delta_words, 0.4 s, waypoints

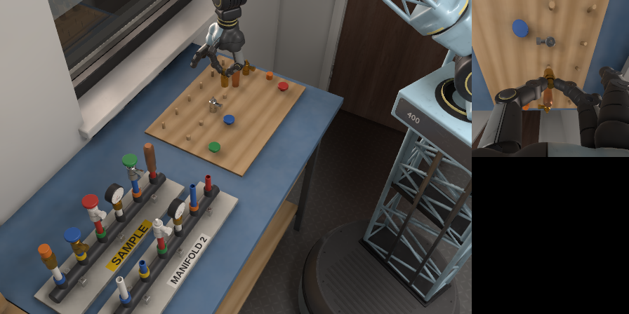R -13 1018 1263, -4 100 3, -87 -5 49, 7, tips 0 -16 175, 30 99 175, 0 15 177, -30 99 175. Base. Camera 1154, 2 75 66, 100 -2 0

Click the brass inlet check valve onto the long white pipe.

R left 16 up 59 near 59 tipaway 0 close 7t500526486i500497501m500458475r500498501 B500500499
